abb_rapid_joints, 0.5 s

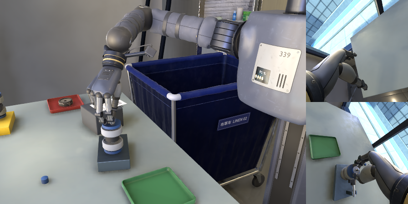R joints 108 60 -108 113 87 -49 18, 524 -191 142, 0 0 -100, 78 62 0, 17, tips 11 30 124, 25 61 125, 5 63 125, -10 42 56, -22 42 51. L joints 41 64 -5 122 67 -103 31, 466 362 229, 0 0 -100, -100 0 0, 96, tips 15 12 123, 21 -106 124, 4 -106 125, -13 -107 122, -28 -104 102. Torso joints 633. Base. Camera 764 430 465, -48 -79 -39, -85 52 -1
T_ROB_R: MoveAbsJ [107.8,59.5,-107.6,113.4,86.8,-48.8,18.1], vmax, fine, tool0;
T_ROB_R: g_MoveTo 16.6;
T_ROB_R: Set_thumb [10.7,30.1,124.2];
T_ROB_R: Set_index [25.0,60.6,125.1];
T_ROB_R: Set_middle [5.3,62.9,125.1];
T_ROB_R: Set_ring [-10.4,41.8,56.2];
T_ROB_R: Set_little [-21.9,41.7,50.8];
T_ROB_L: MoveAbsJ [40.9,63.6,-5.5,121.7,66.6,-102.6,31.3], vmax, fine, tool0;
T_ROB_L: g_MoveTo 96.0;
T_ROB_L: Set_thumb [15.0,12.0,123.1];
T_ROB_L: Set_index [21.1,-105.7,124.2];
T_ROB_L: Set_middle [4.0,-106.2,125.3];
T_ROB_L: Set_ring [-12.6,-106.9,121.5];
T_ROB_L: Set_little [-28.2,-104.4,102.2];
Set_torso [633.3];
Set_base [0.0,0.0,0.0];

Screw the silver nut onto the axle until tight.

T_ROB_R: MoveAbsJ [108.4,59.0,-108.1,115.5,79.8,-50.4,29.8], vmax, fine, tool0;
T_ROB_R: g_MoveTo 1.9;
T_ROB_R: Set_thumb [23.9,63.2,110.2];
T_ROB_R: Set_index [21.2,44.2,119.2];
T_ROB_R: Set_middle [5.1,48.2,118.6];
T_ROB_R: Set_ring [-10.2,43.7,55.3];
T_ROB_R: Set_little [-21.5,41.7,50.6];
T_ROB_L: MoveAbsJ [40.7,63.6,-5.4,121.6,66.6,-102.5,31.2], vmax, fine, tool0;
